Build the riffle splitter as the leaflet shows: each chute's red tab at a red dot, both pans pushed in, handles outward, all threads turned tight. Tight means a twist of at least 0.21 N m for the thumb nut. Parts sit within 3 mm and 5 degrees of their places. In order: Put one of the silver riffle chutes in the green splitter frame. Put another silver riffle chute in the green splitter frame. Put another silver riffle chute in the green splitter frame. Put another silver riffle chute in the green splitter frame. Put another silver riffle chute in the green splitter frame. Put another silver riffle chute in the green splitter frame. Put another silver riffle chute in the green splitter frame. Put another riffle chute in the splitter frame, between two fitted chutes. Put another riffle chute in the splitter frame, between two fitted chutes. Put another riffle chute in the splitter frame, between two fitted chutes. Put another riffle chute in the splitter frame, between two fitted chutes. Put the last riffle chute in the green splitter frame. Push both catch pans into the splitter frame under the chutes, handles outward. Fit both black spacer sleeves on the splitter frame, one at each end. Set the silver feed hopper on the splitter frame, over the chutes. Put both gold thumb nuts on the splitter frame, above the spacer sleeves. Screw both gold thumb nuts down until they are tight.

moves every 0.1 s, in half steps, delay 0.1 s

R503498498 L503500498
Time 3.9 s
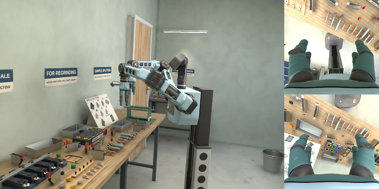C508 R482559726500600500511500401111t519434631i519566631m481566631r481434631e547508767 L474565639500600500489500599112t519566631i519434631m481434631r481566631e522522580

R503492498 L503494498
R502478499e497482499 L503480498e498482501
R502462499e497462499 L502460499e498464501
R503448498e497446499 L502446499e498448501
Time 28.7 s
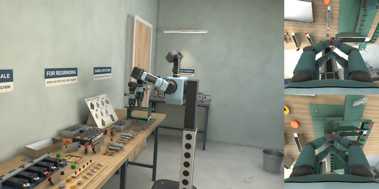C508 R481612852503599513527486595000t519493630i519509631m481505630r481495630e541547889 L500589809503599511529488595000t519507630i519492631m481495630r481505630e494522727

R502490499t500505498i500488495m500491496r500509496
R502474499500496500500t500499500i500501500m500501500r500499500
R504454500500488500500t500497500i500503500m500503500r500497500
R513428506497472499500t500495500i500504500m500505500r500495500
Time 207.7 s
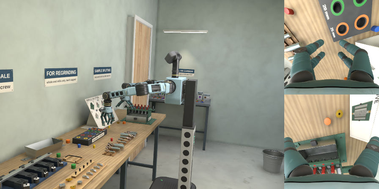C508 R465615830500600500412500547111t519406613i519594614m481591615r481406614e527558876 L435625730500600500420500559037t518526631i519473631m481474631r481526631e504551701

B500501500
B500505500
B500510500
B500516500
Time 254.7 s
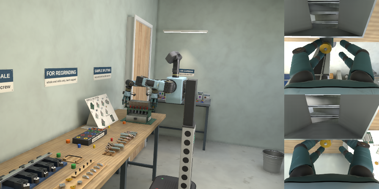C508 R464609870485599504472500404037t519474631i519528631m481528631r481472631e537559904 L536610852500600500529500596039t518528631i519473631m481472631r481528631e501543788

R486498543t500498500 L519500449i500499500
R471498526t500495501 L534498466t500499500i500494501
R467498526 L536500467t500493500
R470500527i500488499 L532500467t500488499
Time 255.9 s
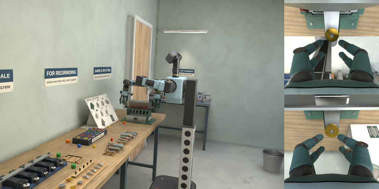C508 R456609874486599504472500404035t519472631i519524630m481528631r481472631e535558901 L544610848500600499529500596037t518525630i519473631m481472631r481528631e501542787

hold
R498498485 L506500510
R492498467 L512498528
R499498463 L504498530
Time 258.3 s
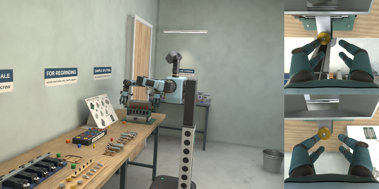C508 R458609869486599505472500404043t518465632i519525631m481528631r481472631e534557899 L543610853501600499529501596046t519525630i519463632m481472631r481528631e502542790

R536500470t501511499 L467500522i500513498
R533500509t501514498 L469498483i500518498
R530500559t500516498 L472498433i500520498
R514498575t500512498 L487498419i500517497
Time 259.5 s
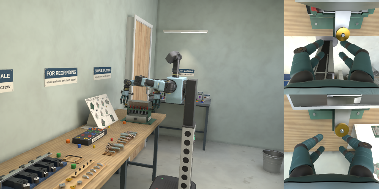C508 R456610876486599504471500404038t519472631i519526630m481528631r481472631e536557902 L544610846500600500529500596035t518524631i519473631m481472631r481528631e500542785

R508498439i500499500 L498500557t500502500
R526498466i500505501 L479500531t500506501
R538498473i500507502 L468500521
R538500470t500506499 L465500523i500507499
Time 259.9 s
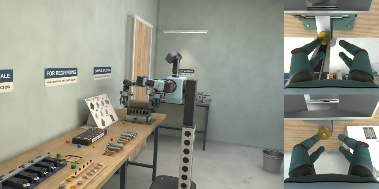C508 R458610869486599505471500404043t518465632i519525630m481528631r481472631e534557899 L543610853501600499529501596047t518526631i519463632m481472631r481528631e502543790

R536500470t501511499 L468500521i500513499
R533500509t501514499 L471500482i500518498
R530498559t500516499 L472498433i500520498
R514498575t500512498 L487498419i500518497
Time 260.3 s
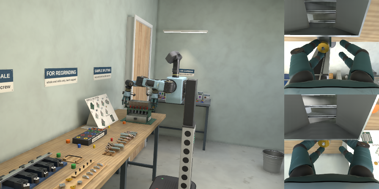C508 R463610868485599504472500404040t519471631i519528631m481528631r481472631e537558903 L537610854500600499529500596043t518528631i519468631m481472631r481528631e502543789

R494498557t500501500 L510498438i500503500
R478498534t500496500 L526500461i500496501
R468498524t500494501 L536500470
R463500501i500490499 L541500490t500490499i500496501
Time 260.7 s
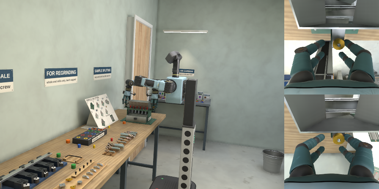C508 R462610877486599503472499404047t519475631i519538632m481528631r481472631e540558908 L538610845500600501529499596046t519537632i519475631m481472631r481528631e498542781

R462500476i500485498 L540500516t500487499
R473500465i500484498 L530500527t500487498i500498500
R485498474 Lt500494499i500499500
Ri500499500 Lt500501500
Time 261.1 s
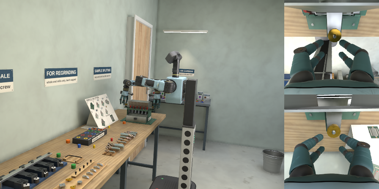C508 R456610875486599504471500404037t519472631i519526630m481528631r481472631e536557902 L544610847500600500529500596036t519525630i519472631m481472631r481528631e500542786

Ri500503501 Lt500503501
Lt500503501
L502500499
Lt500501500
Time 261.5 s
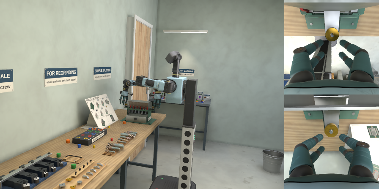C508 R456610874486599504471500404038t519472631i519527631m481528631r481472631e535557901 L544610848500600500529500596039t519527631i519472631m481472631r481528631e500542787

R500498493i500501500 L503500505
R495498475 L509500520
R496498465 L508500530
R507500468 L497500527
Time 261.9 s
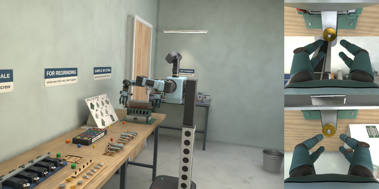C508 R455610871486599504471500404039t519472631i519528631m481528631r481472631e534557898 L545610851500600499529500596040t519528631i519472631m481472631r481528631e502542789

R523500475 L482500520
R535500477 L471498517
R539498472t500505499 L466498520
R537500469t501509499 L465500523i500510499
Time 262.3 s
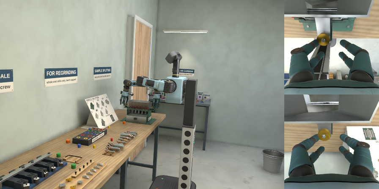C508 R459610868485599505472500404049t518462632i519528631m481528631r481472631e535558901 L542610854501600499528501596052t519528631i519460632m481472631r481528631e502543790

R533500485t501513499 L468500505i500516498
R530498536t500516498 L469500455i500520498
R524498572t500514498 L478498423i500520497
R504498570t500506499 L499498427i500510499
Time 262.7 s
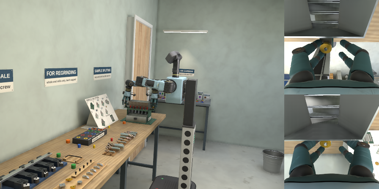C508 R464610872486599504472500404035t519476630i519528631m481528631r481472631e539558907 L536610850500600500529500596037t519528631i519475630m481472631r481528631e499543784

R486498543t500498501 L520498451i500499500
R473498525t500495501 L534500466i500494501
R469498525t500495501 L537500469t499493499
R470500527i500488499 L532500467t499488499
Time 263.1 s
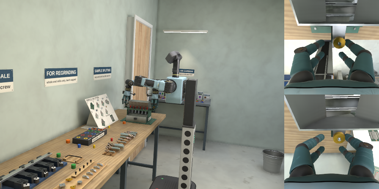C508 R462610878486599503472499404049t519474631i519539632m481528631r481472631e540558907 L539610844500600501529499596048t519538632i519475630m481472631r481528631e498542781

R472500507i500483498 L527500487t499485498
R471500454i500480498 L528500539t500485498
R478498420i500482497 L524500576t500489498
R498498425i500493499 L509500571t500497500
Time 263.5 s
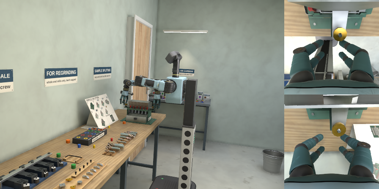C508 R456610876486599504471500404037t519472631i519526631m481528631r481472631e536558903 L544610846500600500529500596035t518524630i519472631m481472631r481528631e499542784

R519498454i500503501 L489498544t500504501
R532498472i500506501 L474498522t500506501
R538500470 L464498521
R536500467t501508498 L465500523i500510499
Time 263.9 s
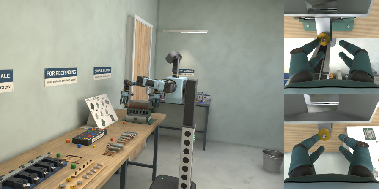C508 R459610868486599505472500404047t518462632i519526631m481528631r481472631e535558901 L542610854501600499528501596051t518527631i519460632m481472631r481528631e502543790

R533500485t501513498 L468500505i500516499
R530498536t500515498 L470500457i500520498
R522498573t500514498 L478498423i500520498
R504498570t500506499 L499498427i500510499
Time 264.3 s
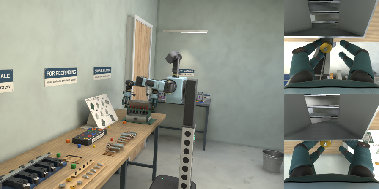C508 R464610870486599504472500404037t519474630i519527631m481528631r481472631e537559904 L537610852500600500529500596039t518527631i519473631m481472631r481528631e501543788

R487498545t500498501 L520498451i500499500
R474498527t500495501 L534500466t500499500i500494501
R469498525 L536500467t500493500
R469500525i500488499 L531500466t500488499
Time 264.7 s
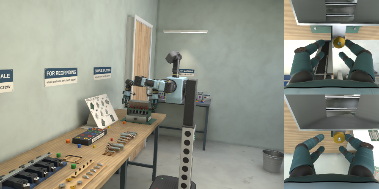C508 R462610878486599503472499404049t519474631i519540632m481528631r481472631e540558907 L539610844500600501529499596048t519538632i519475631m481472631r481528631e498542781

R471500506i500483499 L527500487t500485499
R472500456i500480498 L526500540t500485498
R478498420i500482498 L523500579t500489498
R497498428i500493499 L509500571t500496499
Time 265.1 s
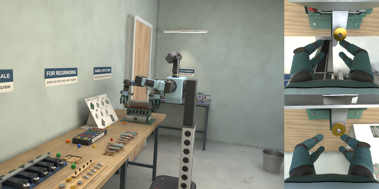C508 R456610874486599504471500404035t519473631i519524630m481528631r481472631e535558900 L544610848500600499529500596035t519523630i519472631m481472631r481528631e501542787

R518498452i500503500 L490500543t500503501
R532498472i500506501 L474500522t500506501
R538500470t500503500 L464500521
R537500469t500508499 L465500523i500511499
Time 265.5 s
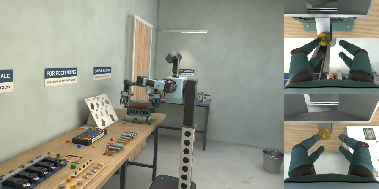C508 R458610869486599505472500404046t518463632i519526631m481528631r481472631e535558900 L542610854500600499528501596049t519526631i519461632m481472631r481528631e502543790

R533500485t501513499 L468500505i500516498
R532500535t501515498i500501500 L470498457i500519498
R522498573t500514498 L478498423i500520497
R504498570t500506499 L499498427i500512498
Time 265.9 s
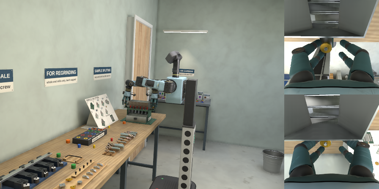C508 R464610872486599504472500404035t519476630i519528631m481528631r481472631e539559907 L536610850500600500529500596037t519528631i519475630m481472631r481528631e499543784

R486498543t500498501 L520500451i500499500
R473498525t500495501 L534500466i500495501
R467498515 L541500478t499493499i500494501
R463498489i500488499 L544500504t499488499i500496501
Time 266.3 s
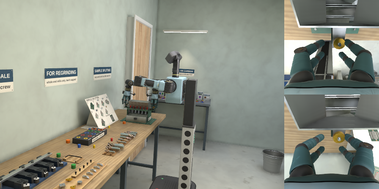C508 R461610878486599503472499404049t519474631i519539632m481528631r481472631e540558907 L538610845500600501528499596048t520539632i519475630m481472631r481528631e498542781

R469498467i500485499 L541500522t498485499
R481496467i500486498 L527498522t499488498
Ri500496499 Lt500498500
R497500495i500501500 L504500502t500503500
